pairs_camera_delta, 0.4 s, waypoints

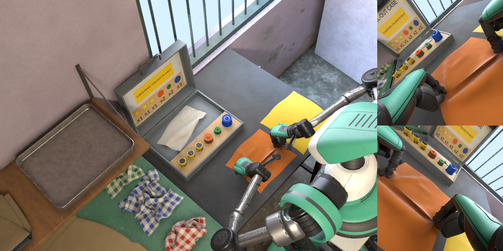R 392 84 1984, 5 57 82, -80 -47 38, 0, tips 14 37 123, 25 44 124, 3 44 122, -10 43 56, -22 42 51. L 252 204 1924, 12 52 85, 59 65 -48, 0, tips 14 -40 122, 23 -47 125, 6 -52 121, -10 -42 56, -22 -41 51. Base. Camera 1751, -10 -55 -83

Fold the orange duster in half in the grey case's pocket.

R: position x=-3 y=-12 z=-18 thumb thumb_x=+4 thumb_y=+24 thumb_z=-10 index index_x=-6 index_y=-10 index_z=-5 middle middle_x=+2 middle_y=-6 middle_z=-3 ring ring_x=+0 ring_y=+0 ring_z=-1 little little_x=+0 little_y=+0 little_z=+0 | L: position x=-2 y=-11 z=-17 rotation rx=-0.1 ry=-0.1 rz=+0.0 thumb thumb_x=+4 thumb_y=-20 thumb_z=-9 index index_x=-5 index_y=+14 index_z=-7 middle middle_x=+0 middle_y=+4 middle_z=-2 ring ring_x=-1 ring_y=-1 ring_z=+0 little little_x=+0 little_y=+0 little_z=+0 | base forward=+0 left=+0 turn_left=+0.0
